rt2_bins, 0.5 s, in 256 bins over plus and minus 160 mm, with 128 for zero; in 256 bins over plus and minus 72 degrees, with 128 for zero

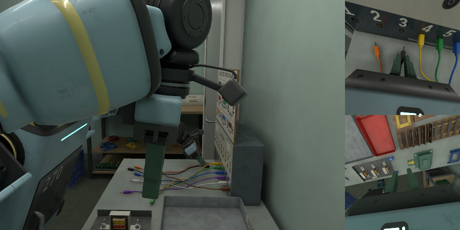R 398 -347 354, -12 1 -99, -1 -100 -1, 25. L 553 519 33, 62 -4 -79, -4 -100 1, 11. Base. Camera 433 -666 508, -3 98 -19, 100 3 0

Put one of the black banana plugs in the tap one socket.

0 128 128 128 128 128 128 197 138 210 148 128 127 132 255 128 128 128
